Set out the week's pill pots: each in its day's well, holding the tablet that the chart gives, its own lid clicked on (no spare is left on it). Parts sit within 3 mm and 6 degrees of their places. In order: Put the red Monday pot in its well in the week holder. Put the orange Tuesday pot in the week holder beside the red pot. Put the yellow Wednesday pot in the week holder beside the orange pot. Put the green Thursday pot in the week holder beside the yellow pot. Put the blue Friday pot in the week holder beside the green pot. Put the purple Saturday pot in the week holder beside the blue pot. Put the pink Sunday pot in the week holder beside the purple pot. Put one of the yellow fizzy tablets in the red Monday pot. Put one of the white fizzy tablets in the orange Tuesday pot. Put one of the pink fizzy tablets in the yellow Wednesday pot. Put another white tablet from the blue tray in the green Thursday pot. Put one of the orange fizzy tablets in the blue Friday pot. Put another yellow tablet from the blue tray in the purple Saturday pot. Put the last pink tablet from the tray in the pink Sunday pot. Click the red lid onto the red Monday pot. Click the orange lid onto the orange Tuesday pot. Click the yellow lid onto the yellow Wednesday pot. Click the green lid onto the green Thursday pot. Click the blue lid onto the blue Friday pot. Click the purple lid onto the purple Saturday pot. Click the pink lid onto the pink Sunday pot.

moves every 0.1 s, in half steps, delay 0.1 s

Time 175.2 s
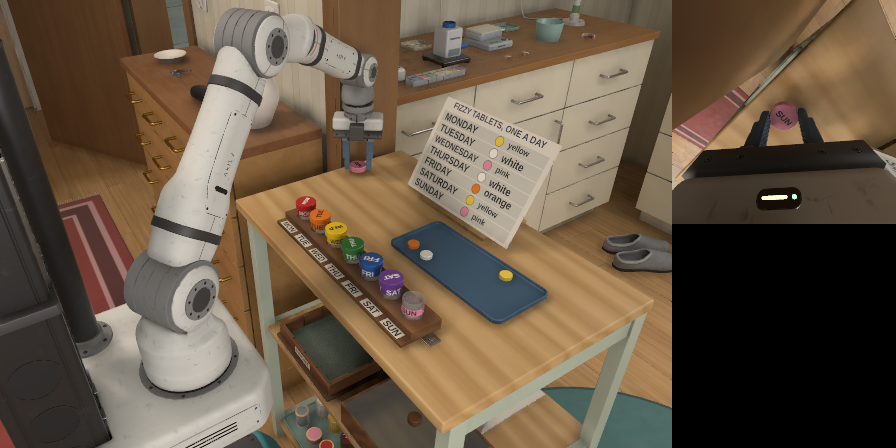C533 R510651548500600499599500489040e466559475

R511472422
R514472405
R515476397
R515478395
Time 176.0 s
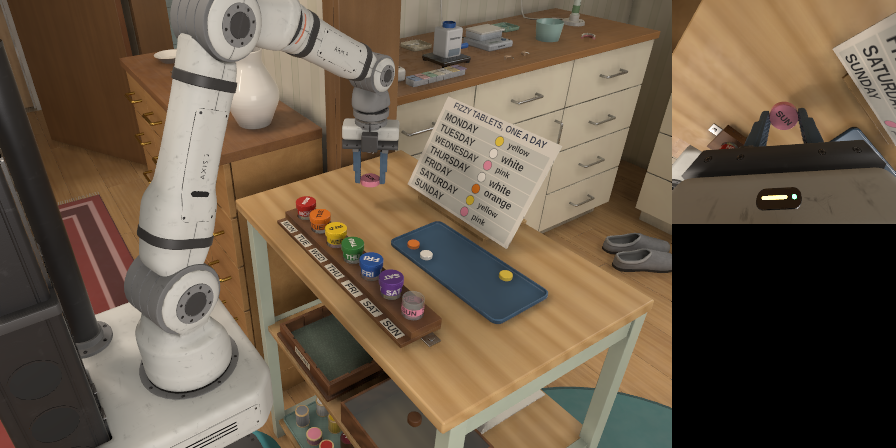C533 R516641508500600500599500489040e459544448

R515486395
R515486395
R517488394
R516488392
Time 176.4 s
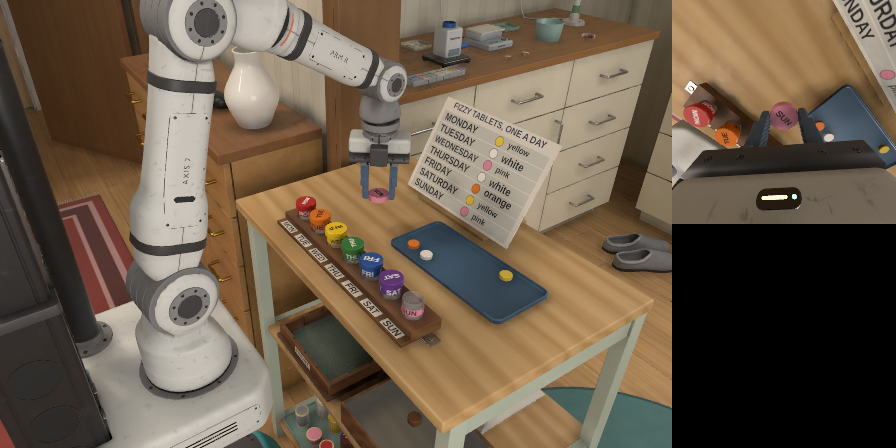C533 R519637486500600500599500489040e453540436

R516488392
R515486395
R517486394
R516488392
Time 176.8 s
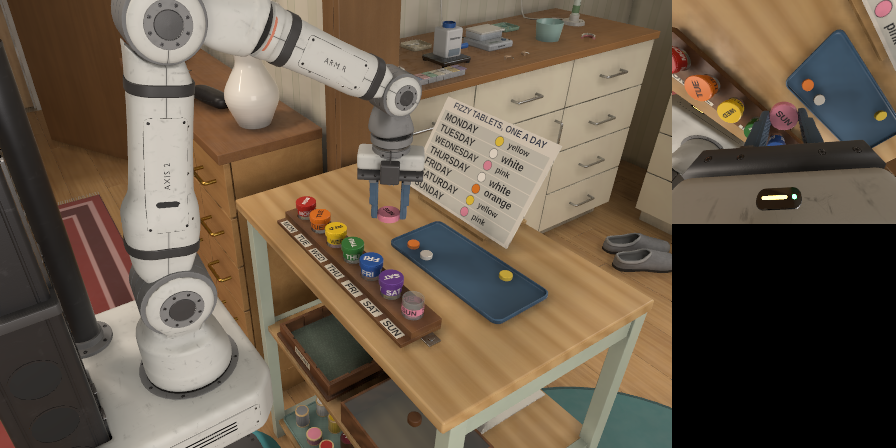C533 R522634463499600500599501489040e446538427

R516494392
R516500392
R516504392
R517510394
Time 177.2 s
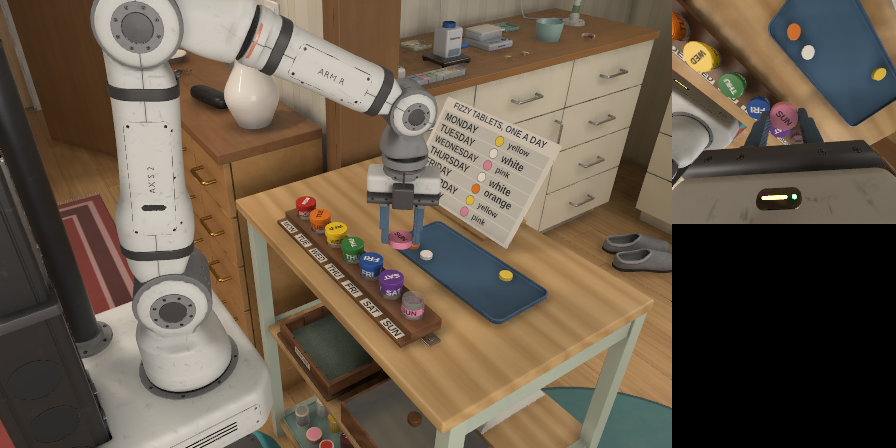C533 R525632441499600500599501489040e442537422

R516522401
R513532413
R510534442
R506530471
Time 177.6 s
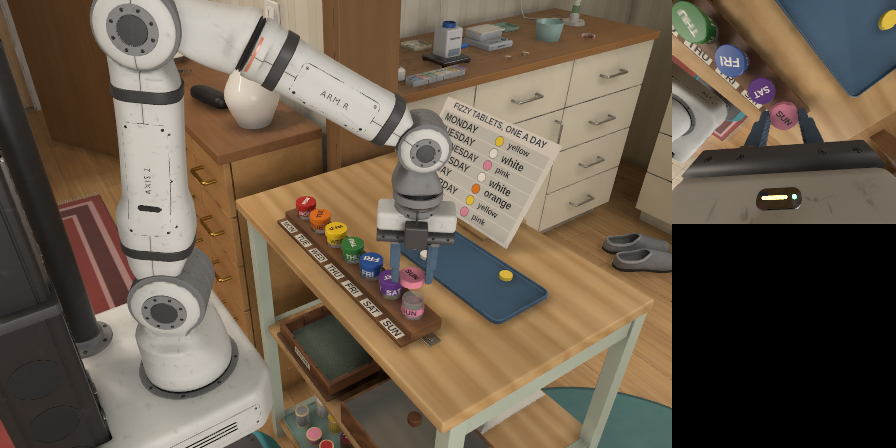C533 R527637421499600500599501489040e444538421

R502520490
hold
hold
hold
R500508502
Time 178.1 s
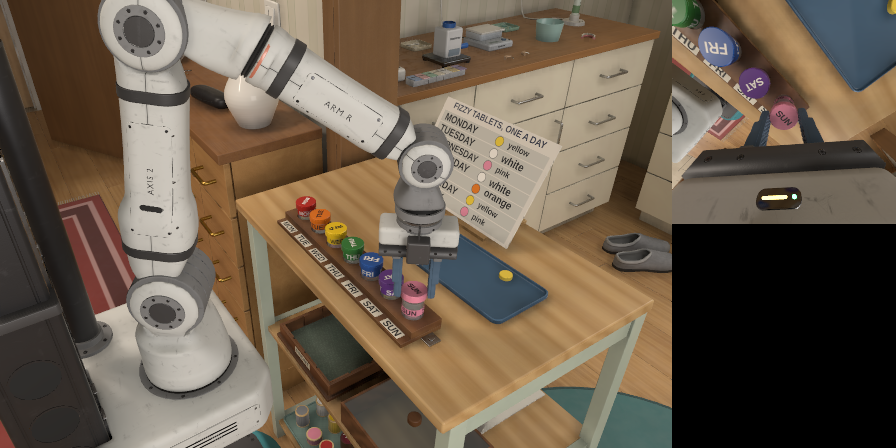C533 R527640419499600500599501489040e446538420

R500512502
R500516500
R500516500
R502518500
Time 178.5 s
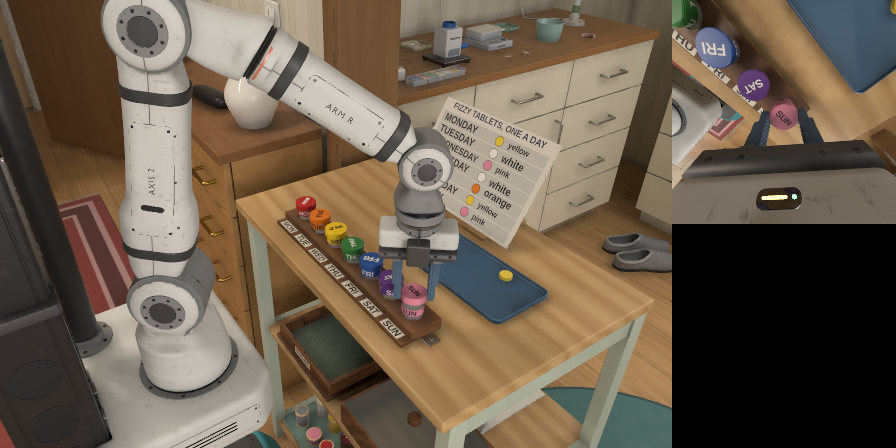C533 R527642419499600500599501489040e447538420

R500518500
R500516500
R500518500
R500520500
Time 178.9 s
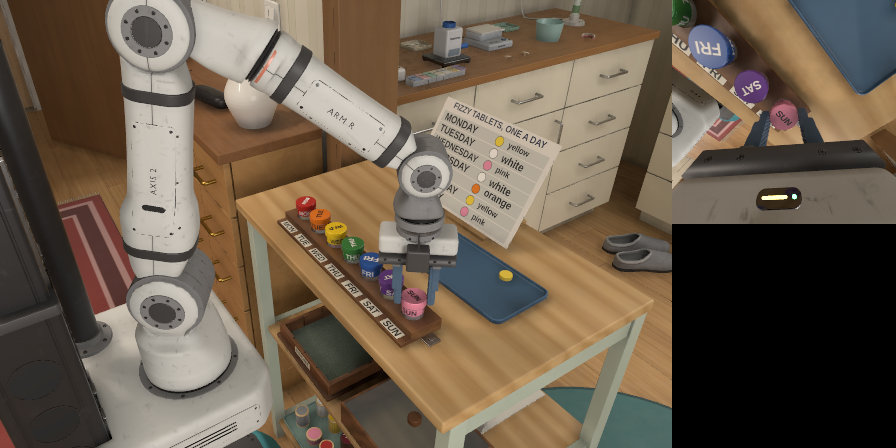C533 R528644419500600500599500489040e448538420

R500518500
hold
hold
R500504500
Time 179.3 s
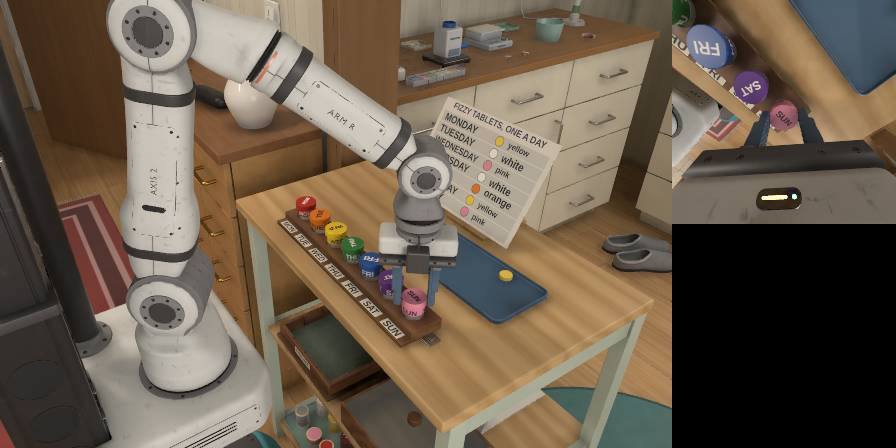C533 R528644419500600500599500489040e449538420

R500492500
R500492500
hold
R500500500
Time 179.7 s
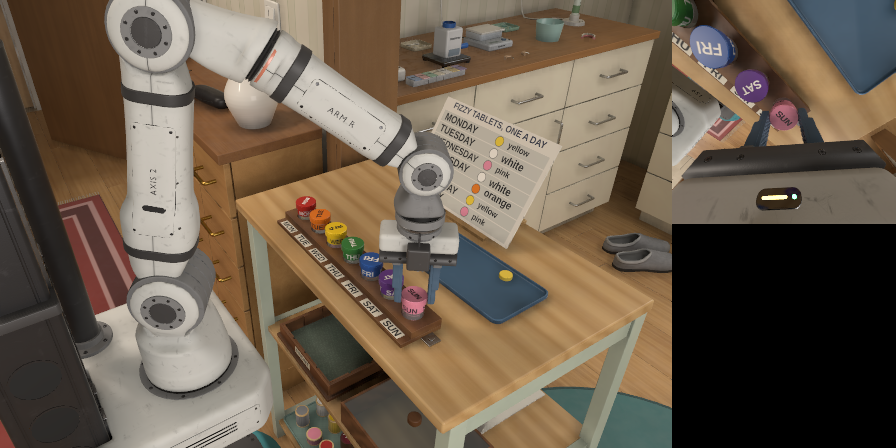C533 R528643419499600500599501489040e448538420

hold
hold
hold
R500508500
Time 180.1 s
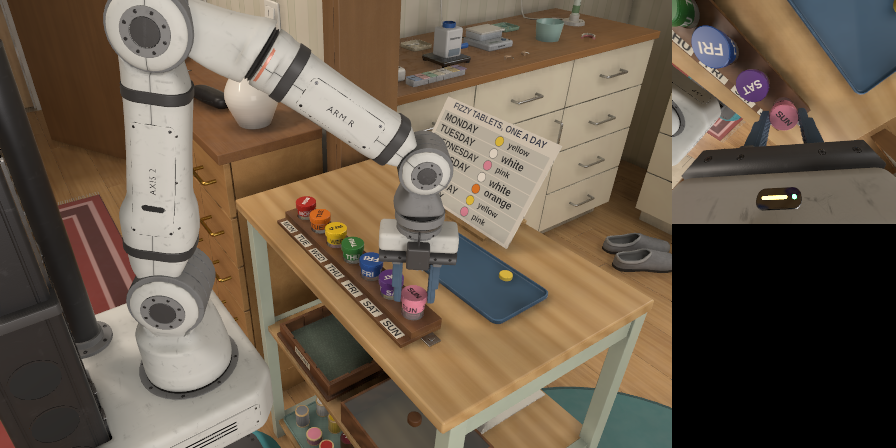C533 R528643419499600500599501489040e448538420

R500512500500500500510
R500510500500500500507
R500506500
hold
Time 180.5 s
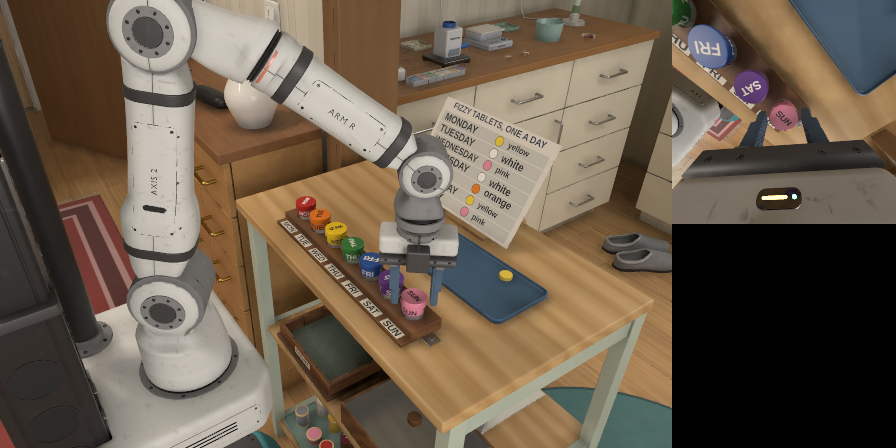C533 R528644419499600500599501489050e448538420

hold
hold
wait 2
R500488500
R500470500500500500523
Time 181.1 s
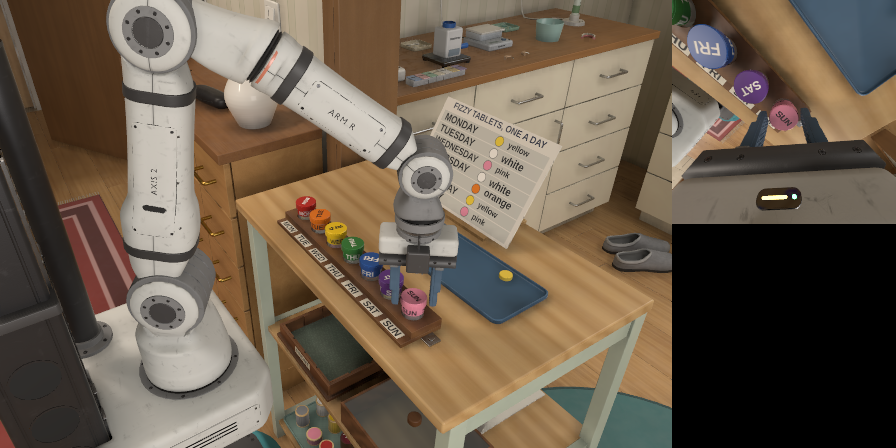C533 R528644419499600500599501489047e448538420

R498444502500502500500
R497422507500504500500
R488414518500510500500
R478418532500518500500
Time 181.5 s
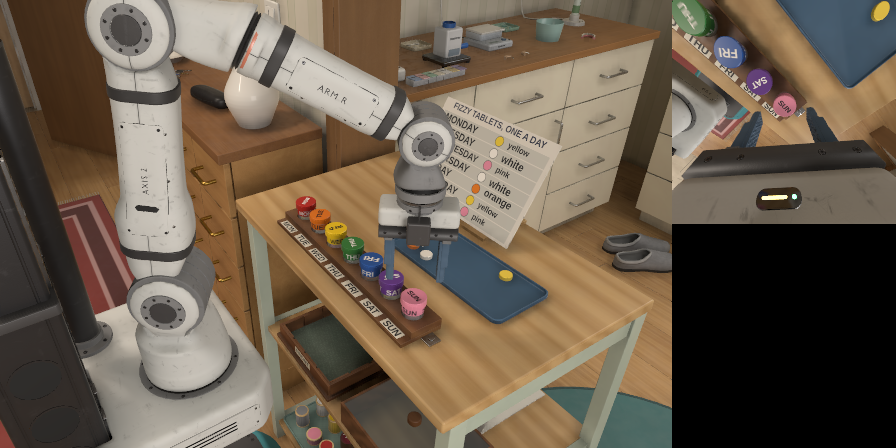C533 R527630420500600499599500486068e442538421

R471430547500524500500
R466444556500530500500
R464462558502530502500
R467476551502528502500
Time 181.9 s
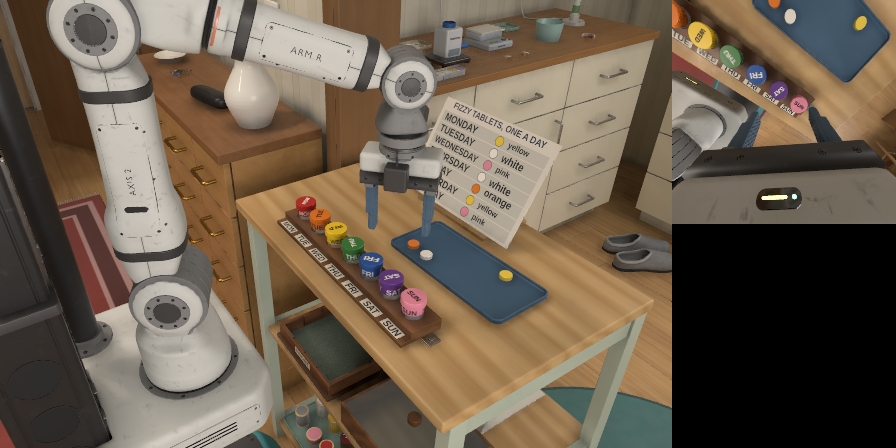C533 R521616430500600499595500468070e432537420

R477488538500520500500
R485496524500514500500
R494500511
hold
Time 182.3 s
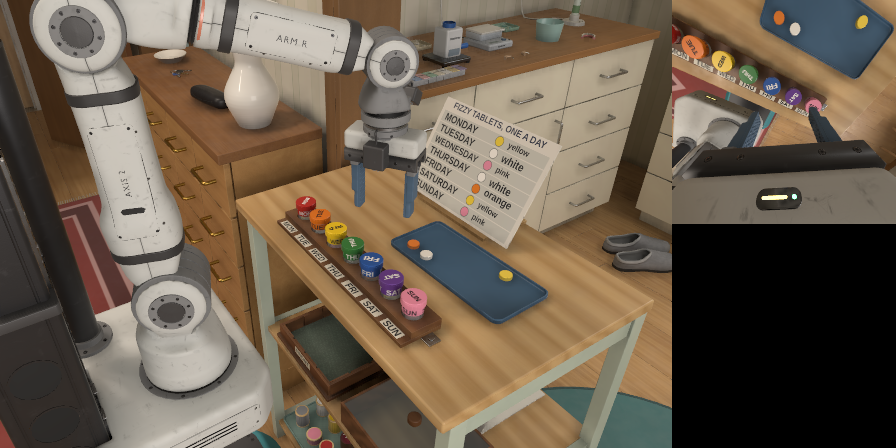C533 R516613438500600499589500455070e427537419

hold
hold
hold
hold
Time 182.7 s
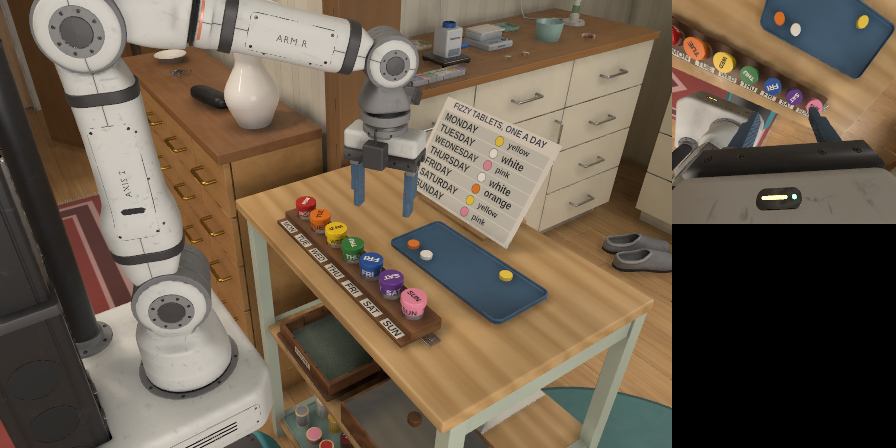C533 R516613438500600499589500455070e427537419

hold
hold
hold
hold
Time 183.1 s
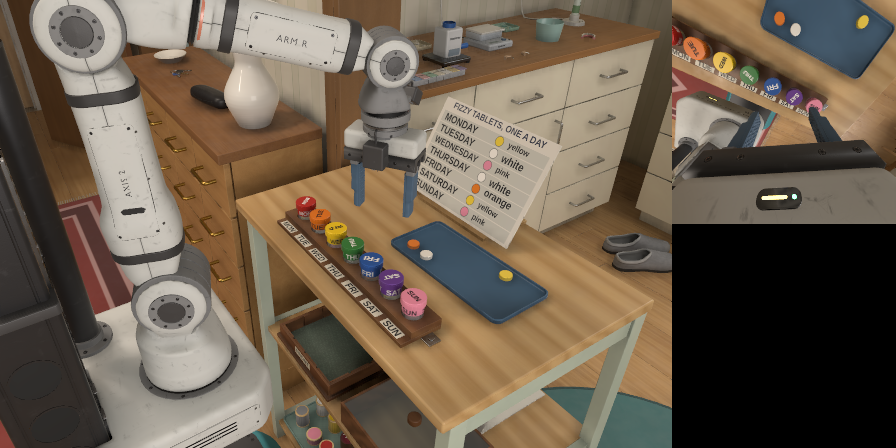C533 R516613438500600499589500455070e427537419

done
